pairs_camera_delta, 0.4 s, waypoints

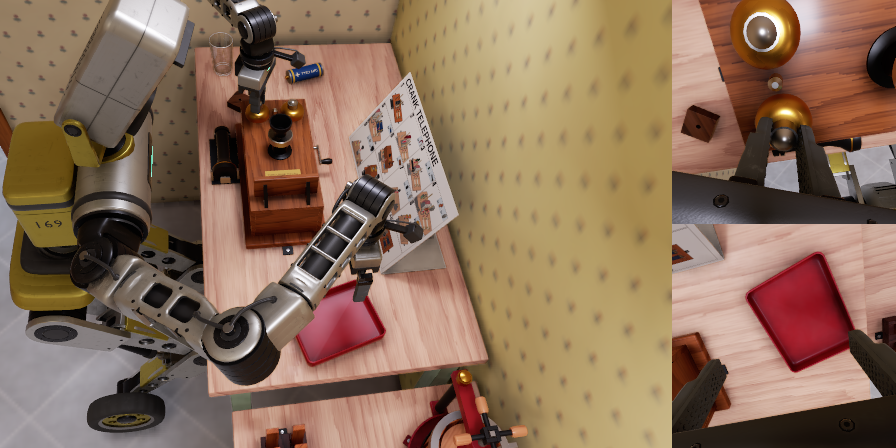R 32 78 1068, -10 55 83, 16 83 -54, 110. L -174 -269 1311, -10 56 82, -25 79 -56, 22. Base. Camera 1844, 10 -55 -83

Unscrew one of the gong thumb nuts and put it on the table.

R: position x=+0 y=+0 z=+0 | L: position x=-2 y=+0 z=+0 rotation rx=+5.1 ry=-28.4 rz=-42.1 grip=-22
